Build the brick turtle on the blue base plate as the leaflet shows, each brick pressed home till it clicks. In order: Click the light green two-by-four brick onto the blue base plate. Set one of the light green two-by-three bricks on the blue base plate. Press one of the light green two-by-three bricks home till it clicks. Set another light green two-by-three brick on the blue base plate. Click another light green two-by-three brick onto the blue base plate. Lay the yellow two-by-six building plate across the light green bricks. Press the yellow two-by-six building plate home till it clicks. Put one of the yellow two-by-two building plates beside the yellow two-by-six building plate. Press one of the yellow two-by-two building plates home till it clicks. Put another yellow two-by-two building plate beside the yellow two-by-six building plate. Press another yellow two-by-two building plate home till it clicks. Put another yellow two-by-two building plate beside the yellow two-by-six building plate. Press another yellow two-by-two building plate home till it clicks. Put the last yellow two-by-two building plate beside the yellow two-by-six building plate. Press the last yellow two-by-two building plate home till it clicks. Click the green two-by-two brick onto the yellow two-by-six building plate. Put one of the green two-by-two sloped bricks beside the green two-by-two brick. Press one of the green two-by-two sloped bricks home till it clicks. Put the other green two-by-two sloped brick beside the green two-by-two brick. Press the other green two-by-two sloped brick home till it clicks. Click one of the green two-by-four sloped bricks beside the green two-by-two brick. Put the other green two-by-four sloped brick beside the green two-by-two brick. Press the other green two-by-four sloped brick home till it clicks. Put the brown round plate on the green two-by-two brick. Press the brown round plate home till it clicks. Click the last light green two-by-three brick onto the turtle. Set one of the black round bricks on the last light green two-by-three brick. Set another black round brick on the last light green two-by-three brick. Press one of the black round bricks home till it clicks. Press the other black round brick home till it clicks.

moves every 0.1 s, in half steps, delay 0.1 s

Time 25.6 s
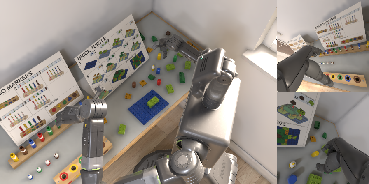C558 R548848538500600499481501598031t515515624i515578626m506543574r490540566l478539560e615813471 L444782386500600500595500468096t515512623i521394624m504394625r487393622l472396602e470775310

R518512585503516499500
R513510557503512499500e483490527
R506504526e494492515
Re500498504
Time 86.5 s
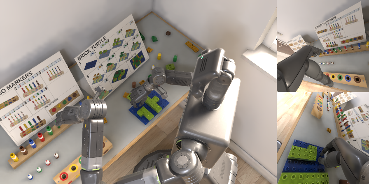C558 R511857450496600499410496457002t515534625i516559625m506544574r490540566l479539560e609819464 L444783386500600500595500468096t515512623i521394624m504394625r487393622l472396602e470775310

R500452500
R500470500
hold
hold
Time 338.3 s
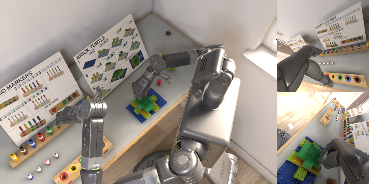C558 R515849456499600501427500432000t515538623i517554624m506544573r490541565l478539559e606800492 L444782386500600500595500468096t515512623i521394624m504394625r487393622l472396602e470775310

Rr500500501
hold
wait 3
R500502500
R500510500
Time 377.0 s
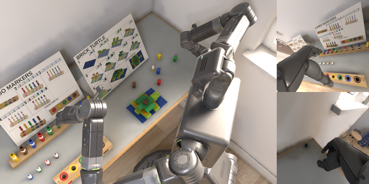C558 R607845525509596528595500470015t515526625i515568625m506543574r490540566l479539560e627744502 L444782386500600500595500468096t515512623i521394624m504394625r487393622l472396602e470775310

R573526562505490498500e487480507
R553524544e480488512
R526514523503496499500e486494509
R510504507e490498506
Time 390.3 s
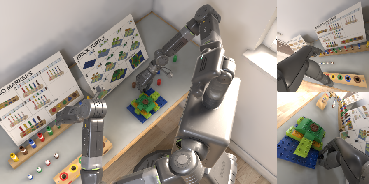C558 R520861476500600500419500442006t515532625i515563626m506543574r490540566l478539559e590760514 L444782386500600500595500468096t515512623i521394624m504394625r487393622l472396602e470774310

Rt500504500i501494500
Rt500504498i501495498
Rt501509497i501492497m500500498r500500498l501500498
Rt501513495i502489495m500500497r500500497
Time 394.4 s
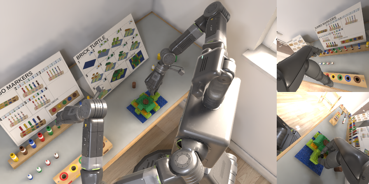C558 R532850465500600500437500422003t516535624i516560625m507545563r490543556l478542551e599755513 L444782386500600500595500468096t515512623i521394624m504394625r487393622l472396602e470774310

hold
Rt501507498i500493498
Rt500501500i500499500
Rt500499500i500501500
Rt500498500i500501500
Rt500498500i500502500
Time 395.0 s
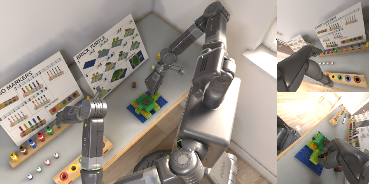C558 R532850465499600500437500422005t515533624i516562625m507545563r490543556l478542551e599755513 L444782386500600500595500468096t515512623i521394624m504394625r487393622l472396602e470774310

Rt500497500i500503500
Rt500495500i500505500
Rt500494500i500505500
Ri500504500
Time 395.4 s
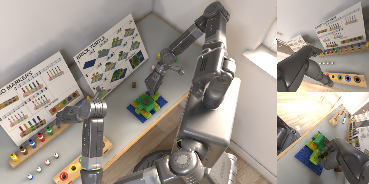C558 R532851465499600500437500422009t516531624i516566625m507545563r490543556l478542551e599755513 L444782386500600500595500468096t515512623i521394624m504394625r487393622l472396602e470774310

Rt500494501i500501500
Ri500498500
R501498498t500495501
Rt500495501
Rm500499502r500499502l500500502
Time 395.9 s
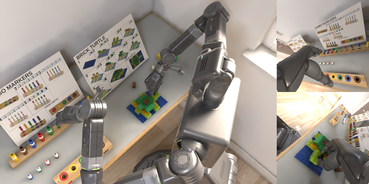C558 R532851465500600500437500422013t515526624i516565625m507545563r490543556l478542551e599755513 L444782386500600500595500468096t515512623i521394624m504394625r487393622l472396602e470774310

Rt500501500m500499503
Rt500502500
Rl501499501
R501496498t500500499i500502500m500500502r500499502
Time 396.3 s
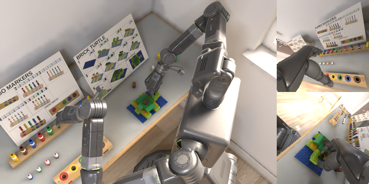C558 R532851465499600500437500422013t516527625i516565625m507544566r490542558l478541553e599755513 L444782386500600500595500468096t515512623i521394624m504394625r487393622l472396602e470774310

R501480498t500499500i499502500m500500505r500500503l500500502
R502460501i499502500r500500504l500500503
R527454517501486498500m500500505r500500504
R558462536501468498500m500499503r500500503l501498503
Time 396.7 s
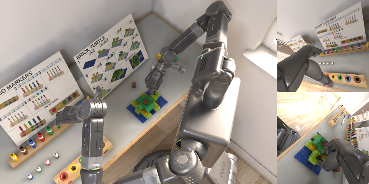C558 R534845467500600500440500420015t515526624i515568625m507543571r490542562l478541556e604752512 L444782386500600500595500468096t515512623i521394624m504394625r487393622l472396602e470774310

R587476553500454500500m500500502r500500502l501498503
R605488563500444500500m500500502r500500502l501499503e566474474 Le500500500
R616496571498438499500e562482474
R616502571498438499500r500499501
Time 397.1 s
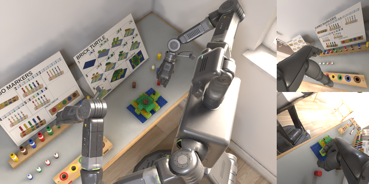C558 R553842479499600500472500404015t515526625i515568625m507543573r490541565l479539559e617746508 L444782386500600500595500468096t515512623i521394624m504394625r487393622l472396602e470774310

R620506573501436498500r500499501
R619510575501436498500
R619514575501436498500
R617518574501438498500
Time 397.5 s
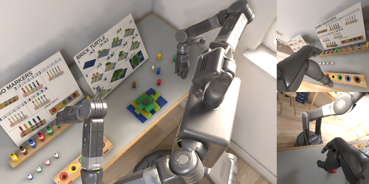C558 R577843494499600499514499401015t515526625i515568625m507543574r490540566l479539560e623743504 L444782386500600500595500468096t515512623i521394624m504394625r487393622l472396602e470774310

R613522572502438496500
R608526569502440496500
R591528555501448498500
R571526545503460499500
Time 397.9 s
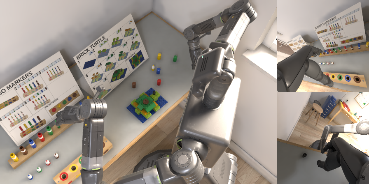C558 R598848507499600499551499414015t515526625i515568625m507543574r490540566l479539560e624741504 L444782386500600500595500468096t515512623i521394624m504394625r487393622l472396602e470775310

R542518527503474499500
R517508511
hold
hold
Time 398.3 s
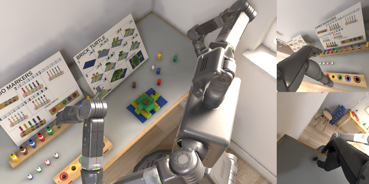C558 R604851511499600500561500421015t515526625i515568625m507543574r490540566l479539560e623741504 L444782386500600500595500468096t515512623i521394624m504394625r487393622l472396602e470775310

R498498499501500498500
hold
R500502500
R500518500
R500532500
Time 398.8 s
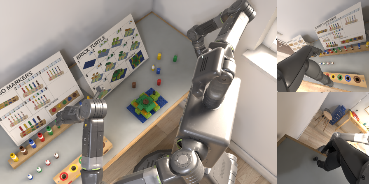C558 R604851511500600500561500421015t515526625i515568625m507543574r490540566l479539560e623741504 L444782386500600500595500468096t515512623i521394624m504394625r487393622l472396602e470775310

R500540500
R500538500
R498528499
R499516497
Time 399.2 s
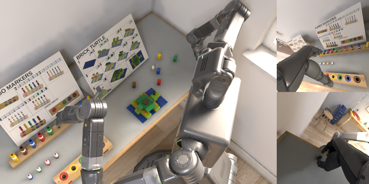C558 R604859511500600500561500421015t515526625i515568625m507543574r490540566l479539560e618745507 L444782386500600500595500468096t515512623i521394624m504394625r487393622l472396602e470775310

hold
R501500498
hold
hold
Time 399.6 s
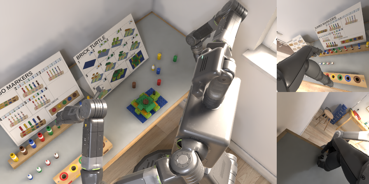C558 R604861511500600500561500421015t515526625i515568625m507543574r490540566l479539560e616746508 L444782386500600500595500468096t515512623i521394624m504394625r487393622l472396602e470775310

hold
hold
hold
R496496498
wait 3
Rt500505500i500496500
R499498497t500506500i500495500
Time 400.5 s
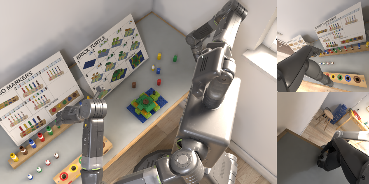C558 R604861511500600500561500421014t516526625i515567625m507543574r490540566l479539560e616746508 L444782386500600500595500468096t515512623i521394624m504394625r487393622l472396602e470775310

hold
Rt499505500i500495500
Rt499505500i500495500
Rt500505500i501495500
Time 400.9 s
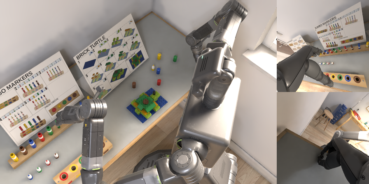C558 R604861511500600500561500421005t515532625i515562626m507543574r490540566l479539560e616746508 L444782386500600500595500468096t515512623i521394624m504394625r487393622l472396602e470775310

Rt500501499i500498499
Rt501505498i501494498l500500499
Rt501510497i501490497m500500497r500500497l500500497
Rt501512496i502489496l501500497
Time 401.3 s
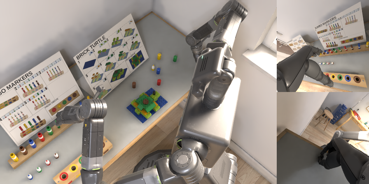C558 R604861511500600500561500421003t515533624i516560625m507543573r490540565l478539559e616746508 L444782386500600500595500468096t515512623i521394624m504394625r487393622l472396602e470775310

Rm500500497r500500497
Rt501512496m500500497r500500497l501501498
Rm500500497l501500498
Rm500500497r500500497l500500498
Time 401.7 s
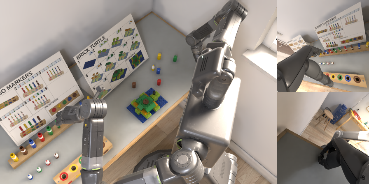C558 R604861511500600500561500421002t515534624i516560625m507543569r490540561l479540555e616746508 L444782386500600500595500468096t515512623i521394624m504394625r487393622l472396602e470775310

Rm500500497r500501497l500500498
hold
Rm500500497r500501497l500501498
hold
hold
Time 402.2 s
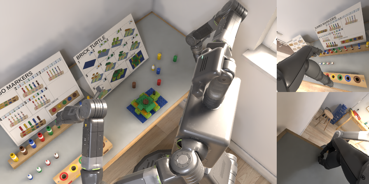C558 R604861511500600500561500421002t515534624i516560625m507544565r490541557l478541552e616746508 L444782386500600500595500468096t515512623i521394624m504394625r487393622l472396602e470775310

Rt502511497m500501498r500501499l500501499
hold
hold
R499476497
R492452494500506500500e537484481
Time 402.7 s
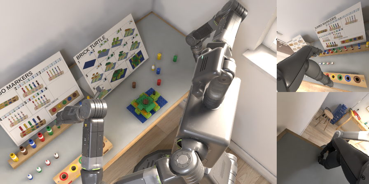C558 R604861511500600500561500421003t515534624i516560625m507544563r490542557l478541552e616746508 L444782386500600500595500468096t515512623i521394624m504394625r487393622l472396602e470775310

R470432479500522500500e548478474
R445428459500538500500e546482473
R418432440500552500500
R400444428500558500500
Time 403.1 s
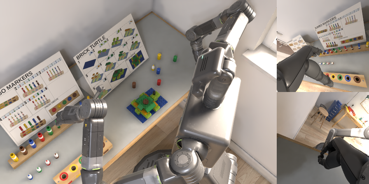C558 R597848506500600500546500411003t515534624i516560625m507545563r490542557l478541552e626742503 L444782386500600500595500468096t515512623i521394624m504394625r487393622l472396602e470774310

R389458420499562502500
R387470419499562502500
R385478418499562502500
R382484416499562502500
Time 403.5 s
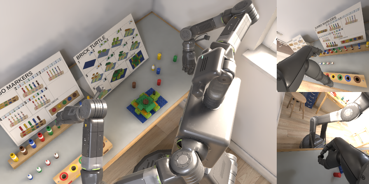C558 R575840490500600500505500400003t515534624i516560625m507545563r490542557l478541552e625742503 L444782386500600500595500468096t515512623i521394624m504394625r487393622l472396602e470774310

R384492415499560502500
R384498415499560502500
R387504419501560503500
R395510425501556503500
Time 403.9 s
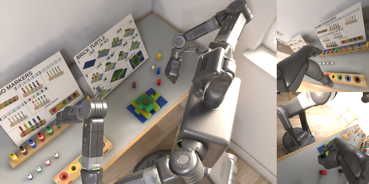C558 R552839474500600500464500407003t515534624i516560625m507545563r490542557l478541552e617745508 L444782386500600500595500468096t515512623i521394624m504394625r487393622l472396602e470774310

R412512435500546504500
R433512448498536504500
R461508470498520504500
R485504485499508502500
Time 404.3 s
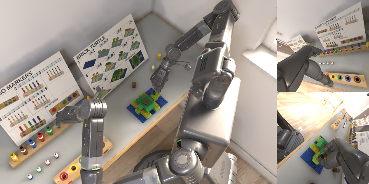C558 R536842463499600500438500421003t515534624i516560625m507545563r490542557l478541552e606751512 L444782386500600500595500468096t515512623i521394624m504394625r487393622l472396602e470774310

hold
hold
hold
R500498500
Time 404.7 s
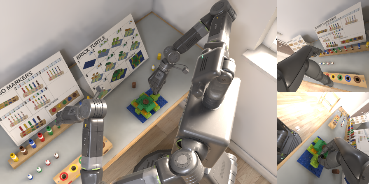C558 R535842462499600500437499422003t515534624i516560625m507545563r490542557l478541552e606751512 L444782386500600500595500468096t515512623i521394624m504394625r487393622l472396602e470774310

R500502500
R500518500
R501534498
R498532499
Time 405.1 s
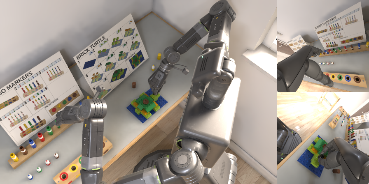C558 R536846462499600500437499422003t515534624i516560625m507545563r490542557l478541552e604752512 L444782386500600500595500468096t515512623i521394624m504394625r487393622l472396602e470774310

R498518499
R498508499
R498506499
R497504501
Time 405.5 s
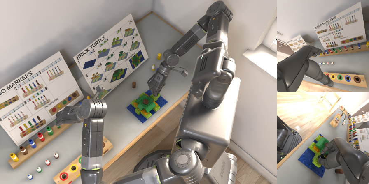C558 R535849462499600500437499422003t515534624i516560625m507545563r490542557l478541552e602753513 L444782386500600500595500468096t515512623i521394624m504394625r487393622l472396602e470774310

hold
R502498501
R503498499
R502498496
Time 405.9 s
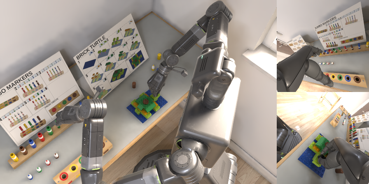C558 R535849463499600500437499422003t515534624i516560625m507545563r490542557l478541552e602753513 L444782386500600500595500468096t515512623i521394624m504394625r487393622l472396602e470774310

R501498494
R498498495
R497498496
hold
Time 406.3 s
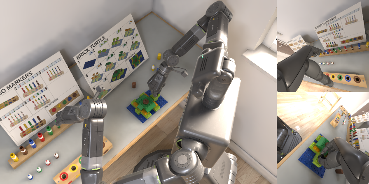C558 R535849462499600500437499422003t515534624i516560625m507545563r490542557l478541552e602754513 L444782386500600500595500468096t515512623i521394624m504394625r487393622l472396602e470774310

R500500500
R502504501
R503508499
hold
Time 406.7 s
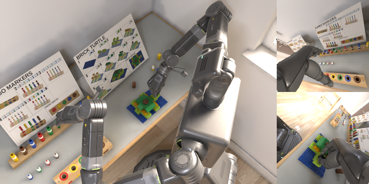C558 R535850462498600500437499422003t515534624i516560625m507545563r490542557l478541552e601754513 L444782386500600500595500468096t515512623i521394624m504394625r487393622l472396602e470774310

R501502498
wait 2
Rt501506499i501495499
Rt499500500i500499500
Rt500499500i500501500
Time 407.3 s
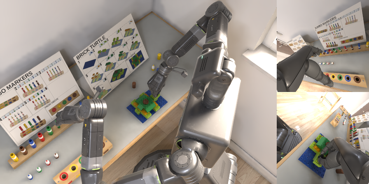C558 R535850462498600500437499422004t515533624i516561625m507545563r490542557l478541552e601754513 L444782386500600500595500468096t515512623i521394624m504394625r487393622l472396602e470774310

Rt500498500i500501500
Rt500498500i500502500
Rt500497500i500503500
Rt500497500i499504500
Rt500497500i499502500m500499502r500499502l500499501
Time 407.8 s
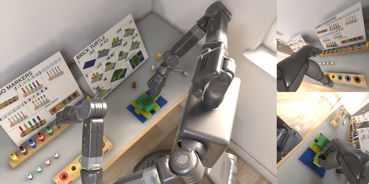C558 R535850462499600500437499422008t515531624i516563625m507545563r490542557l478541552e601754513 L444782386500600500595500468096t515512623i521394624m504394625r487393622l472396602e470774310

Rt500497500m500499506r500497503
Ri500501500m500499504r500499506l501498505
Rm499500507r500499504l500500504
R498496499r500500503l500499503
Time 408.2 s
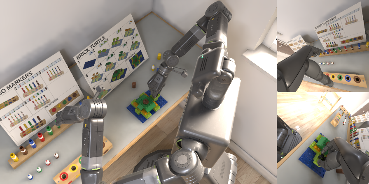C558 R535850462499600500437499422012t515528624i515566625m507543568r490540561l478540555e601754513 L444782386500600500595500468096t515512623i521394624m504394625r487393622l472396602e470774310

Rm499500505r500500502l500500502
Rm500500502r500500502
Rm500500502r500500502l501500502
R501498498r500500502
Rr500500502l500500502
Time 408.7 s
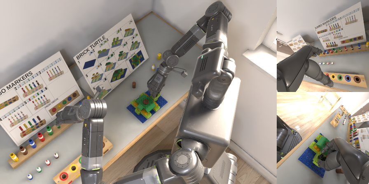C558 R535850462499600500437499422012t515527624i515567625m506543574r490540566l478539559e601754513 L444782386500600500595500468096t515512623i521394624m504394625r487393622l472396602e470774310

Rl500500501
hold
hold
R502498496
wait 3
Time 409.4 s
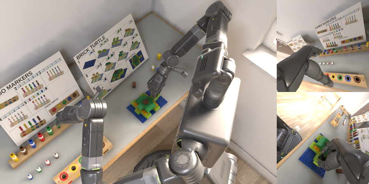C558 R535850462499600500437499422012t515527624i515567625m506543574r490540566l478539559e601754513 L444782386500600500595500468096t515512623i521394624m504394625r487393622l472396602e470774310

R501488498
R501476498
R499470497
R502470501
R509480514
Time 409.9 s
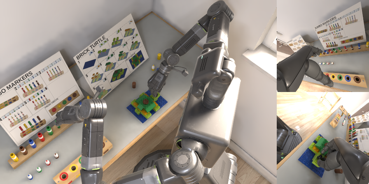C558 R535846462499600500437499422012t515527624i515567625m506543574r490540566l478539559e604752512 L444782386500600500595500468096t515512623i521394624m504394625r487393622l472396602e470774310

R515492526
R514504521
R507510508
R501514498
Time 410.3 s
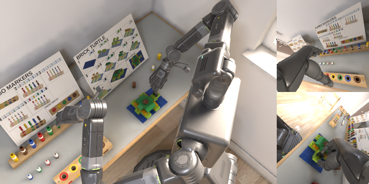C558 R538845466498600500437499422012t515527624i515567625m506543574r490540566l478539559e607750511 L444782386500600500595500468096t515512623i521394624m504394625r487393622l472396602e470774310

R499514497
R501514498
hold
R504506502i499504501
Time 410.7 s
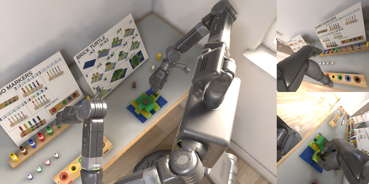C558 R537846466497600500437498422011t515527624i516563624m506543574r490540566l478539559e606751512 L444782386500600500595500468096t515512623i521394624m504394625r487393622l472396602e470774310

R505498503i499505502
R504492502
R500488500i499504501
R489490508i500501500
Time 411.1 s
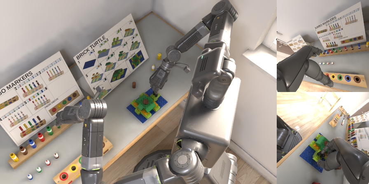C558 R538845466498600500437499422013t515527624i515568626m506543574r490540566l478539559e607750511 L444782386500600500595500468096t515512623i521394624m504394625r487393622l472396602e470774310

R482496517i500499499
R483504516i500498499
R492508507
R500512500
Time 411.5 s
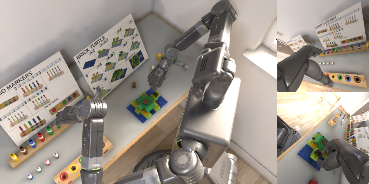C558 R535845469499600500437499422012t515527624i515567625m506543574r490540566l478539559e606751512 L444782386500600500595500468096t515512623i521394624m504394625r487393622l472396602e470774310

R501512498
R503514499i500501501
hold
R504506500i499503502
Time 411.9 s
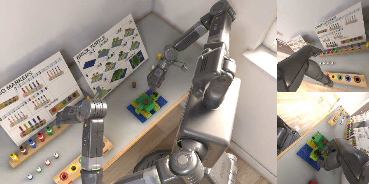C558 R535846469498600500437498422011t515527624i515564624m506543574r490540566l478539559e605751512 L444782386500600500595500468096t515512623i521394624m504394625r487393622l472396602e470774310

R504498502i499504502
R504492500i499505502
R503488499
Ri500502500
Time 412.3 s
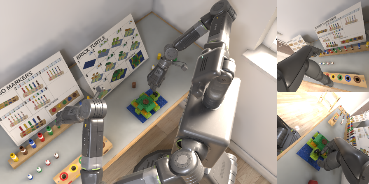C558 R535845469498600500437499422012t515527624i515567626m506543574r490540566l478539559e606751512 L444782386500600500595500468096t515512623i521394624m504394625r487393622l472396602e470774310

Ri500499499
hold
Ri500499499
hold
R498486499t500495500i500505500
